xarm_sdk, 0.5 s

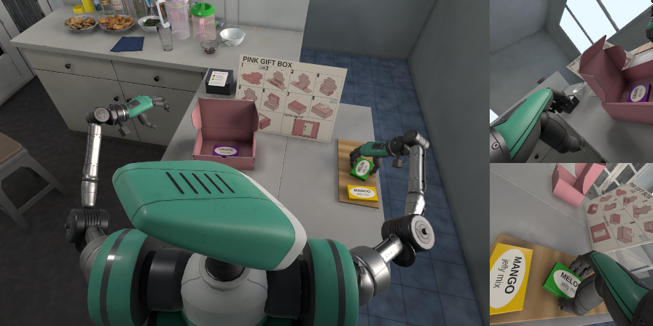R 601 -466 828, 1 0 -100, 52 86 0, 53, tips 16 12 124, 21 79 125, 4 80 125, -13 80 122, -27 75 109. L 683 296 962, 40 -36 -84, -62 57 -54, 65, tips 15 -7 124, 21 -87 125, 4 -87 125, -13 -88 122, -27 -88 110. Base. Camera -115 -34 1672, 64 1 -76, 5 -100 2
right.set_servo_cartesian([600.6, -465.6, 827.9, 179.9, 0.5, 148.8])
right.set_gripper_position(467)
right.move_thumb(15.6, 11.6, 124.3)
right.move_index(21.4, 79.2, 125.4)
right.move_middle(3.9, 79.6, 125.1)
right.move_ring(-12.6, 79.7, 121.6)
right.move_little(-27.2, 75.0, 109.3)
left.set_servo_cartesian([683.0, 295.8, 961.7, -147.4, 0.3, -132.7])
left.set_gripper_position(573)
left.move_thumb(15.1, -7.1, 124.3)
left.move_index(21.2, -87.0, 125.2)
left.move_middle(4.1, -86.7, 125.0)
left.move_ring(-12.8, -88.0, 122.0)
left.move_little(-26.7, -87.8, 109.6)
base.move(0.0, 0.0, 0.0)

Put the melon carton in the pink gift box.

right.set_servo_cartesian([600.4, -402.5, 890.7, 179.7, 0.5, 139.0])
right.set_gripper_position(334)
right.move_thumb(15.8, 33.8, 120.6)
right.move_index(21.1, 65.8, 123.4)
right.move_middle(4.0, 72.2, 123.4)
right.move_ring(-12.6, 77.6, 121.3)
right.move_little(-27.3, 74.9, 109.3)
left.set_servo_cartesian([682.9, 296.1, 961.7, -147.4, 0.3, -132.7])
left.set_gripper_position(574)
left.move_thumb(15.1, -6.9, 124.3)
left.move_index(21.2, -87.0, 125.1)
left.move_middle(4.1, -86.5, 125.0)
left.move_ring(-12.9, -87.8, 122.0)
left.move_little(-27.2, -89.5, 109.0)
